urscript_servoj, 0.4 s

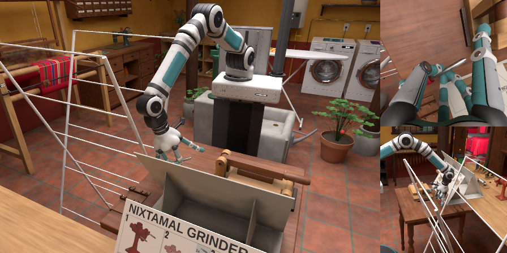R joints 18 51 82 15 64 -41, 604 -114 93, -20 30 -93, 95 28 -11, 7, tips 0 -12 146, 95 -31 143, 6 9 146, -7 9 146, -94 -31 144. Torso joints 719. Base. Camera 1343 195 649, -84 -30 -45, -33 94 0
servoj([0.3096, 0.8947, 1.4267, 0.2535, 1.1248, -0.7193])
rq_move(244)
set_thumb([0.000, -0.012, 0.146])
set_index([0.095, -0.031, 0.143])
set_middle([0.006, 0.009, 0.146])
set_ring([-0.007, 0.009, 0.146])
set_little([-0.094, -0.031, 0.144])
set_torso([0.719])
set_base([0.000, 0.000, 0.0000])

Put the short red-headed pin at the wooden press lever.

servoj([0.3382, 0.7924, 1.6467, 0.4003, 1.1536, -0.4105])
rq_move(255)
set_thumb([0.000, 0.000, 0.139])
set_index([0.099, -0.032, 0.139])
set_middle([0.000, 0.000, 0.140])
set_ring([-0.001, 0.001, 0.140])
set_little([-0.099, -0.032, 0.140])
